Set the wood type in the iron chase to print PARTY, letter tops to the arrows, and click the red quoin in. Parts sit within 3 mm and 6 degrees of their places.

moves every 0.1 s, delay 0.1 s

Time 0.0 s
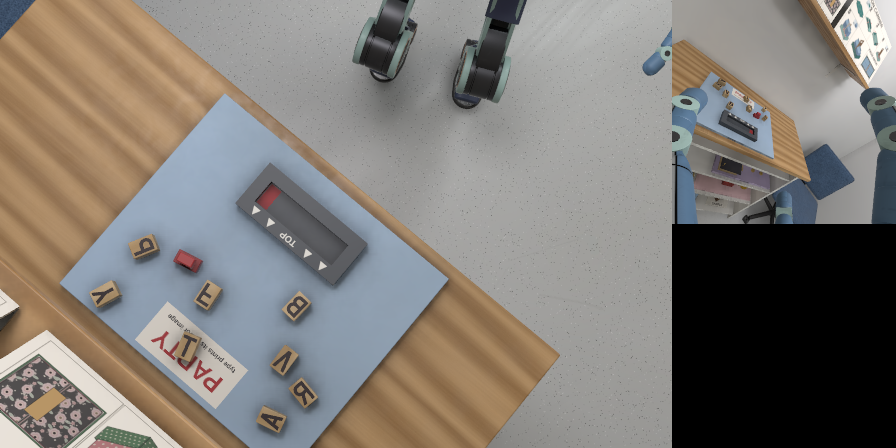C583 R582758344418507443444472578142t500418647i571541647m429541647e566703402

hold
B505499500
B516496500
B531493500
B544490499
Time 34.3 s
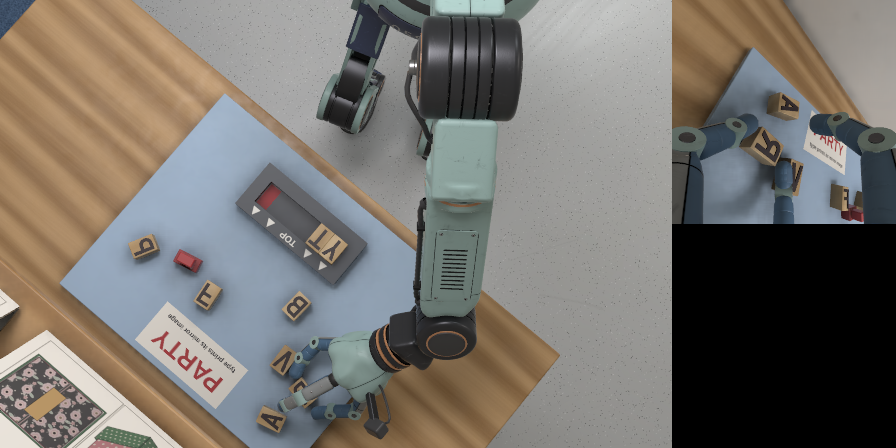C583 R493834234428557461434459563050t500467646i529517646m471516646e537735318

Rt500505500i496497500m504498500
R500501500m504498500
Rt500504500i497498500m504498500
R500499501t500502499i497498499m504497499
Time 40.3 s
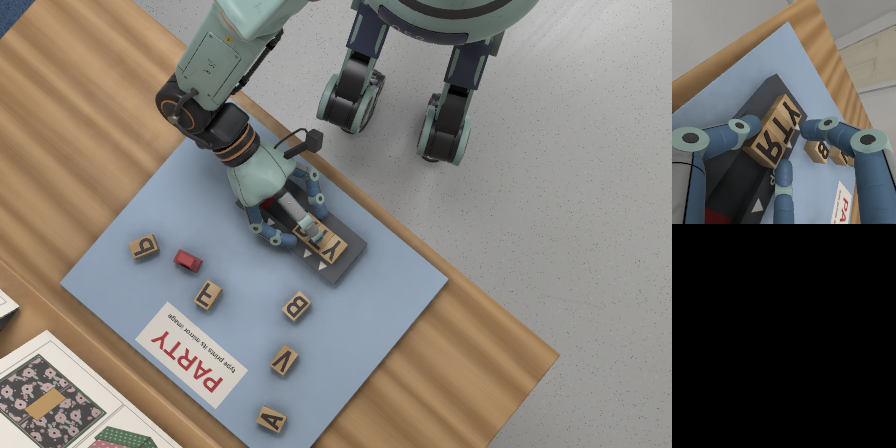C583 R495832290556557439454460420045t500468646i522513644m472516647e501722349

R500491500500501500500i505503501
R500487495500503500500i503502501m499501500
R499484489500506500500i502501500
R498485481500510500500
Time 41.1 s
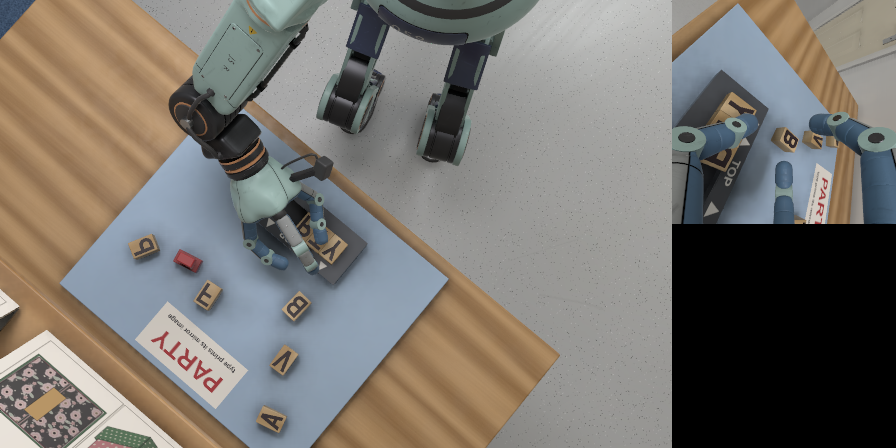C583 R493823277540558429437460433054t500465646i530517646m470517647e511716351

R496497465499519500500
R495499464499519500500
R495500464500520501500
R495500465500520501500
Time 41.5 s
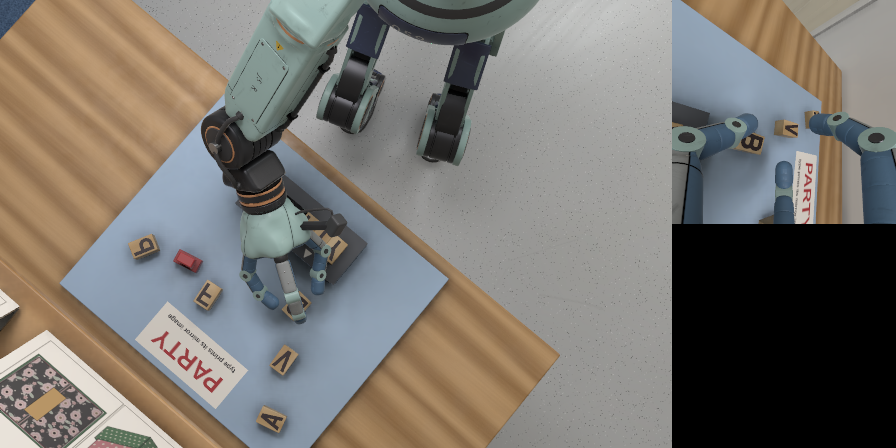C583 R490822261518557420421460453054t500465646i530517646m470518647e516716348

R496501465499519500500
R496502464499519500500
R495503464500520501500
R496504465500519501500
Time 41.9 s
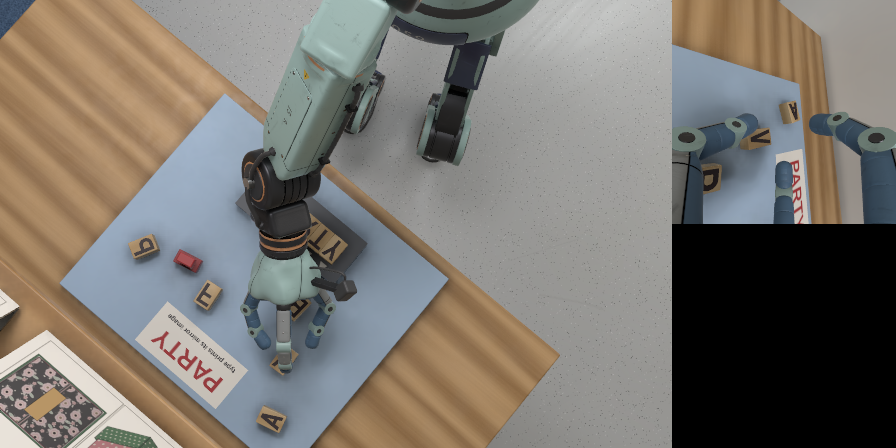C583 R488823246495557418411460478054t500465646i530517646m470518647e520718341

R496505465500519500500
R496506467500518500500
R497507471500516500500
R498508477500512501500
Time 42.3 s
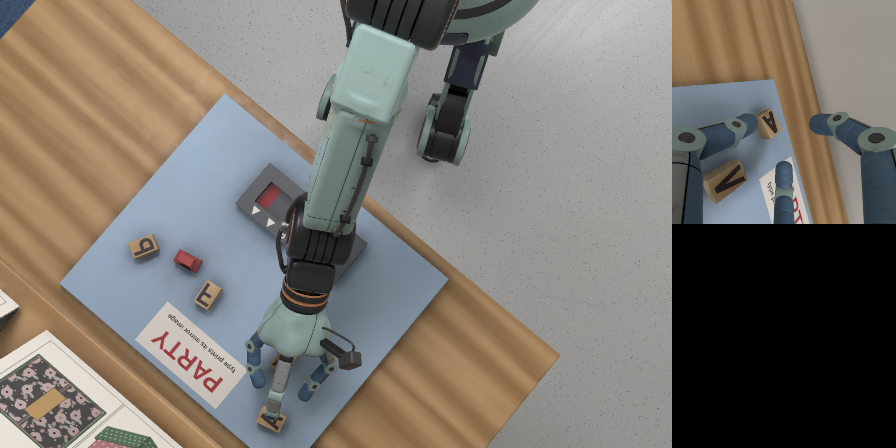C583 R485825232473558423408460502054t500465646i530517646m470518647e523724332

R498509483500509501500
R498505491
R499502497500502500500
hold
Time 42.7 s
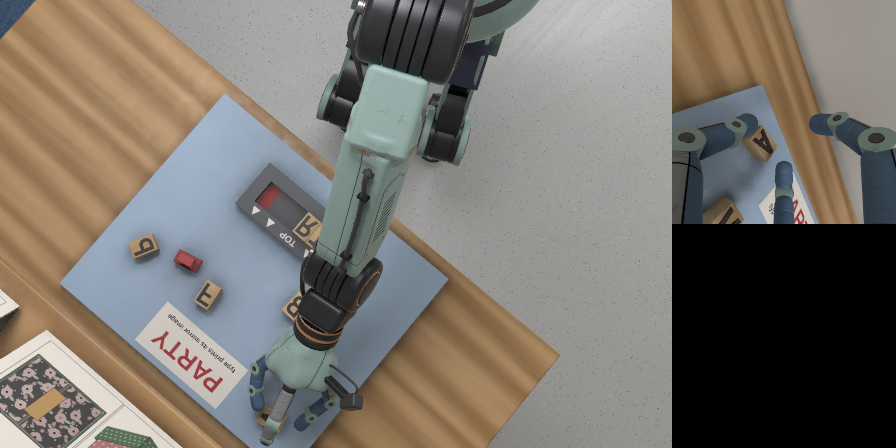C583 R484828226465558426410459511054t500465646i530517646m470518647e524727328

hold
R496506497
R493512495m501500500
R493515495t500503499i496498499m505497498
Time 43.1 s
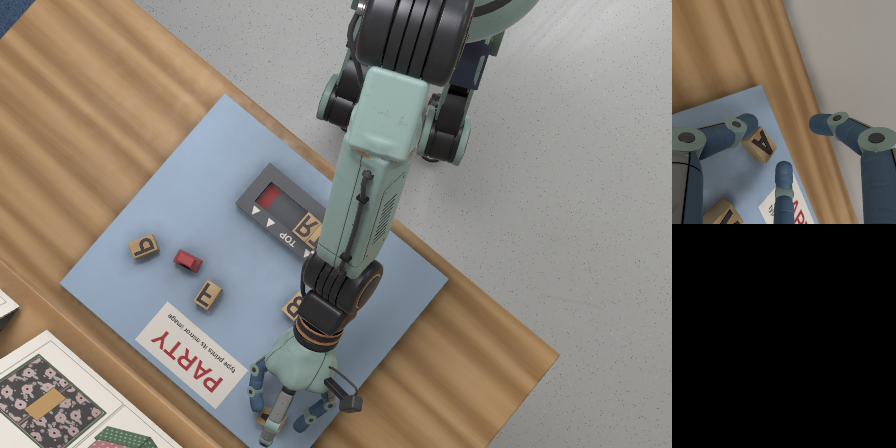C583 R483829225464558427410459512054t500465646i530517646m470518647e523729326

R496512497t500504500i497498500m504497500
R498509499t500509500i497498500m504498500
R500507500t500503501i497498501m503498501
R500504500t500504500i497498500m504498500
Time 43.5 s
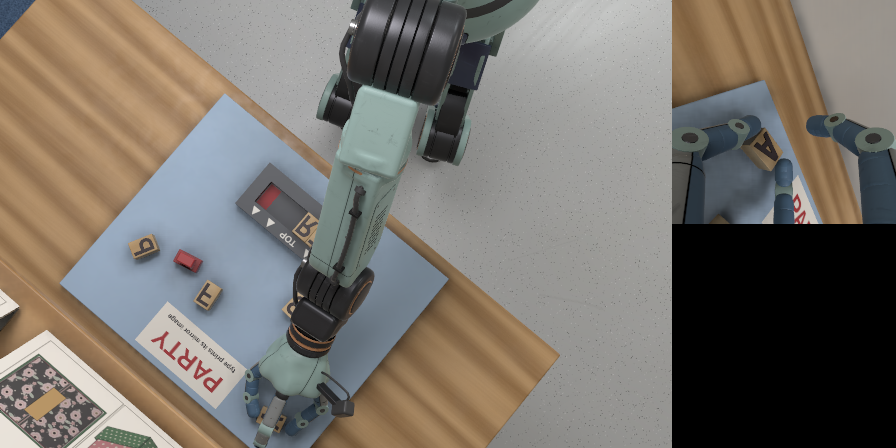C583 R482834224464558426410459512045t500471646i527515646m474515646e522732324

Rt500503500i496498500m501499500
Rt500502499i499499499m502499499
R500499501t500505498i495497498m506496497
R500494502500499500500t500506498i494496498m509494497
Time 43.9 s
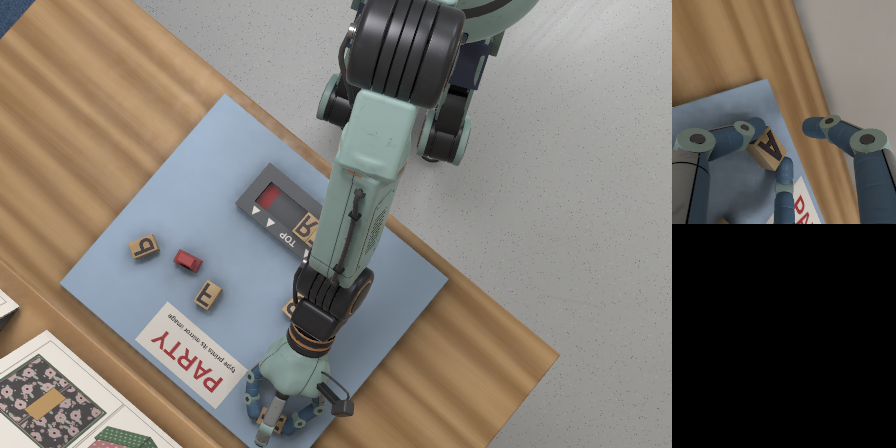C583 R482835224464558426410459512041t500472647i524514646m475515647e522732324

R500488505500497500500i494497498
R500484512500493500500
R501481520500490500500t500506498m505493498
R502483527500486500500
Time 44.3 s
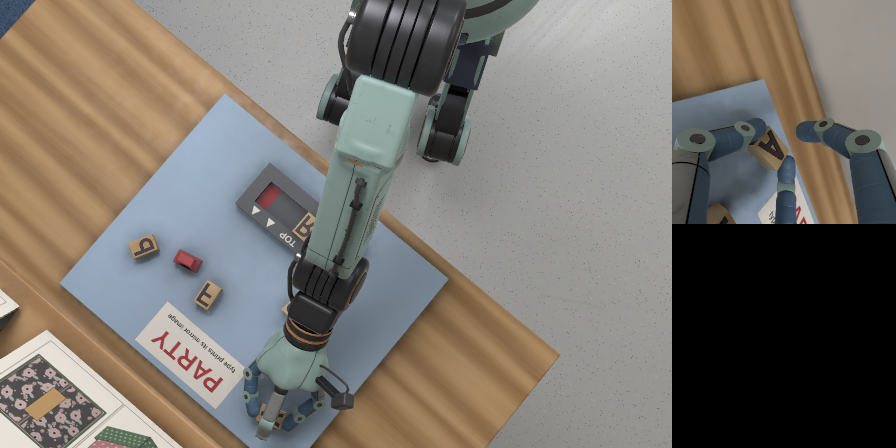C583 R482830226468557425409459507034t500473646i518510644m478515646e521728327

R502486531500483500500m504492498
R502489533500482500500
R502492533500482500500
R503494533501482500500
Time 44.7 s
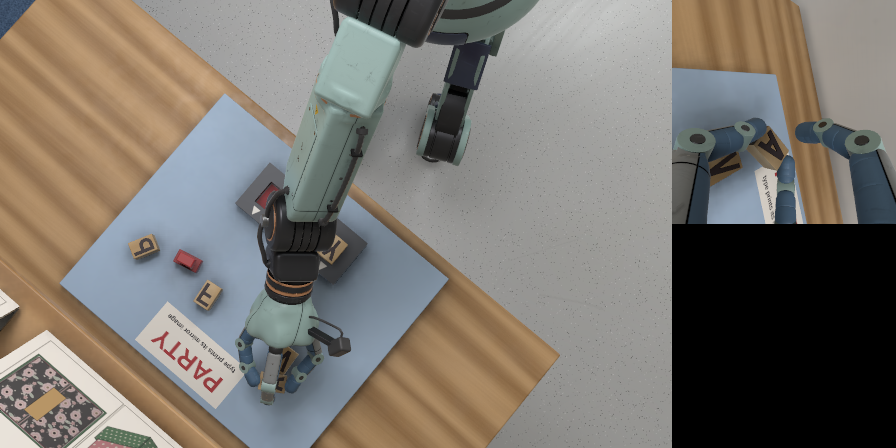C583 R484823240489557419410459484034t500473646i518510644m478515646e518719340

R503495533501482500500
R502496533500482500500
R502497532500482499500
R502498532500482499500
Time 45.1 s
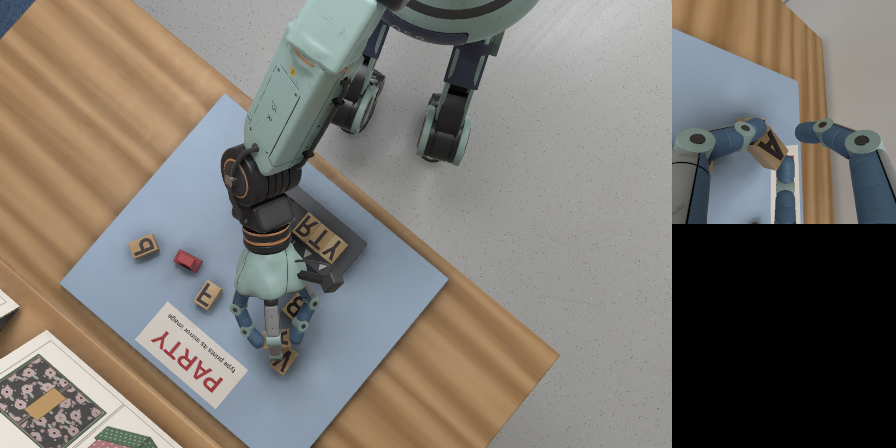C583 R485821253507557418417458464034t500473646i518510644m478515646e516717346

R502498532500482500500
R502499533500481500500m505491497
R502500533500481500500
R502500532500482500500
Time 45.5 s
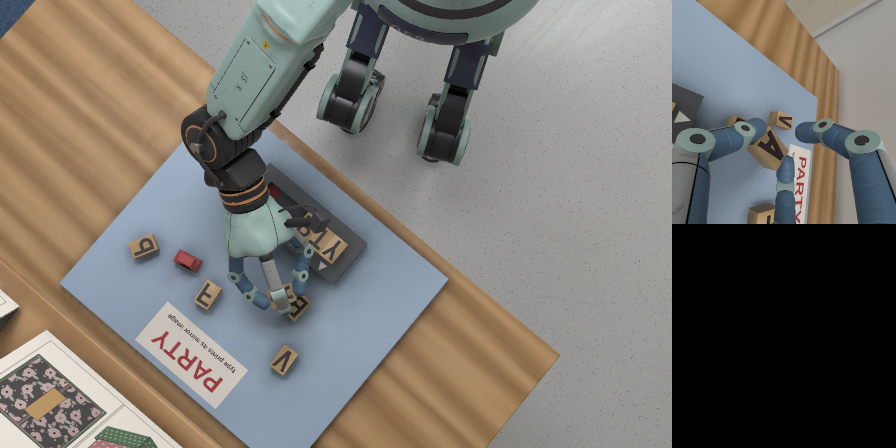C583 R487820270532557424431459440034t500473646i518510644m477514646e510716350

R502501531500482500500
R502503532500481500500
R501504530500482500500
R501505528500483500500
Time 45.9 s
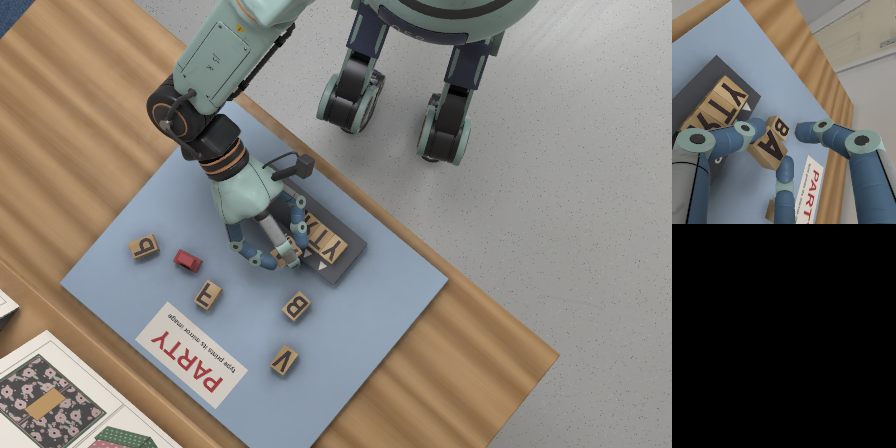C583 R489821284550557435449459424034t500473646i518510644m477514646e505718352

R502507526500485500500
R502509519500489500500
R501510513500492500500
R500507506
